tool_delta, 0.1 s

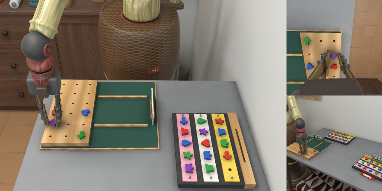R -294 819 867, 0 100 1, -100 0 -6, 27. Base. Camera 871, 0 64 77, 100 -1 0

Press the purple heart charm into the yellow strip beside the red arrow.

R504490473500500500491 B500500500
